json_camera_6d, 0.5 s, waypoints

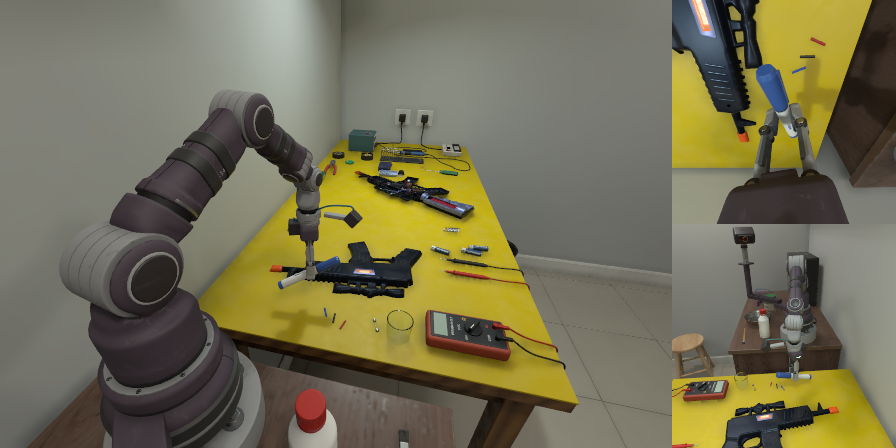R -52 88 607, -1 89 46, 10 46 -88, 16. Camera 1231, 0 -86 -50
{"arm": {"position": [-0.052, 0.088, 0.607], "rotation": [0.995, -0.035, 0.094, 0.100, 0.459, -0.883], "gripper": 0.016}}

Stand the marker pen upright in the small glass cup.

{"arm": {"position": [0.048, 0.073, 0.532], "rotation": [0.819, -0.496, -0.289, -0.045, 0.446, -0.894], "gripper": 0.000}}
